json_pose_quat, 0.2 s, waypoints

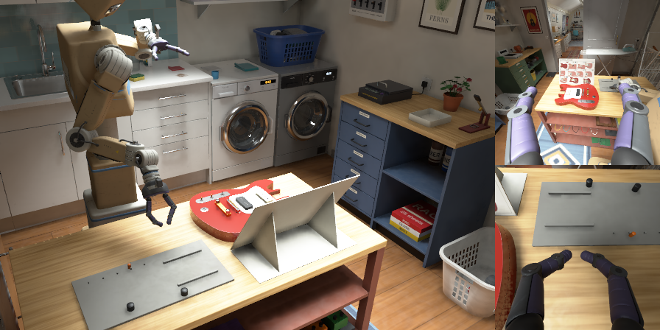R 69 -612 92, 3 -67 -74, -100 -4 -1, 13, tips 0 -17 145, 0 13 145. L 295 -59 524, 21 -95 -21, -98 -21 0, 126, tips 0 75 146, 0 -74 147. Base. Camera -259 -1880 979, 40 79 -46, 90 -44 3
{"right": {"position": [0.069, -0.612, 0.092], "rotation": [0.246, 0.672, -0.649, 0.259], "gripper": 0.013, "thumb": [0.000, -0.017, 0.145], "index": [0.000, 0.013, 0.145]}, "left": {"position": [0.295, -0.059, 0.524], "rotation": [0.394, 0.607, -0.489, 0.488], "gripper": 0.126, "thumb": [0.000, 0.075, 0.146], "index": [0.000, -0.074, 0.147]}, "base": [0.000, 0.000, 0.000]}

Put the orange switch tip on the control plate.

{"right": {"position": [0.071, -0.610, 0.093], "rotation": [0.246, 0.672, -0.649, 0.260], "gripper": 0.023, "thumb": [0.000, -0.020, 0.146], "index": [0.000, 0.019, 0.147]}, "left": {"position": [0.298, -0.057, 0.524], "rotation": [0.394, 0.606, -0.489, 0.488]}, "base": [-0.008, -0.005, 0.000]}
